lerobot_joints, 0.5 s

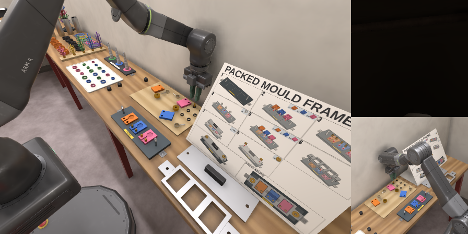R joints 12 58 55 0 67 -4, 683 -200 71, -1 0 -100, -14 -99 0, 19. Torso joints 437. Camera 193 -479 482, 57 44 -69, 63 -78 2
{"j1.pos": 12.1, "j2.pos": 58.4, "j3.pos": 55.1, "j4.pos": 0.0, "j5.pos": 66.8, "j6.pos": -3.8, "grip.pos": 17, "t1.pos": 436.5}

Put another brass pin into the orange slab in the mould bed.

{"j1.pos": 12.2, "j2.pos": 59.5, "j3.pos": 54.1, "j4.pos": 0.0, "j5.pos": 66.5, "j6.pos": -3.8, "grip.pos": 17, "t1.pos": 436.5}
